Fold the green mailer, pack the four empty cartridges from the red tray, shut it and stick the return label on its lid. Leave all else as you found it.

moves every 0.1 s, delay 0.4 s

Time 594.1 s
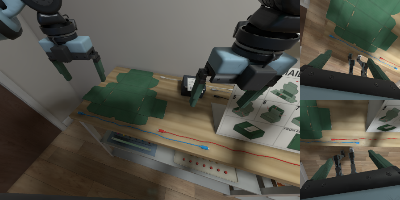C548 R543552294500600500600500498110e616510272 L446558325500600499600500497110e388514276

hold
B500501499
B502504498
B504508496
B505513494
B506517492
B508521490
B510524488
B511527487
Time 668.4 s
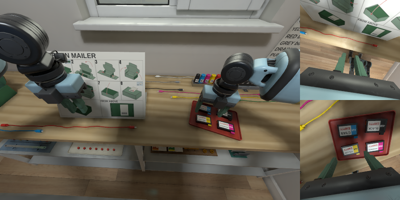C548 R563596320500600500597500475083e624533272 L443573303501600500600499500026e375524266

R500519500
R500514499
R500507500
hold
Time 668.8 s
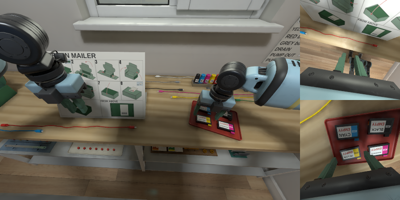C548 R564604321500600500597500475083e624537273 L443573303501600500600499500026e375524266

R500500500
R500500500500500500477
hold
hold
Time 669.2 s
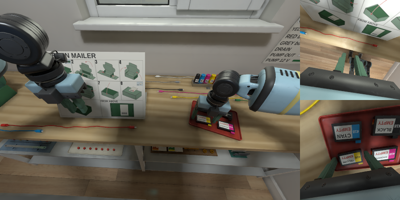C548 R564611321500600500597500475083e624540273 L443573303501600500600499500026e375524266

hold
hold
hold
R501487501
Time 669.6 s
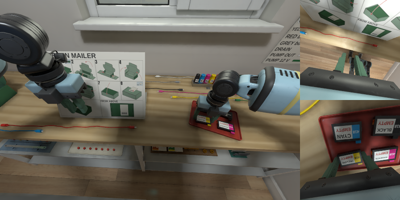C548 R564611321500600500597500475067e624540273 L443573303501600500600499500026e375524266

R502475505500501500500e502487498
R508478520500505500500e495487504
R514491535500509500500
R515501539500509500500
R513510531500507500500
R507511518
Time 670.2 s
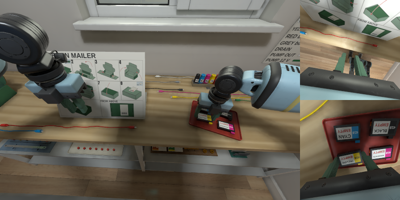C547 R564605322500600500597500475067e624537273 L443572303501600500600499500026e375523266

R502511506
R500507501
hold
hold
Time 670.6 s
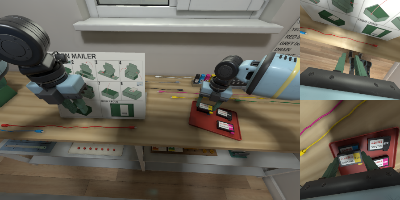C548 R570606337500600500593500463067e618539278 L443574303501600500600499500026e375524266

hold
R500500500500501500517
hold
R500500500500500500500
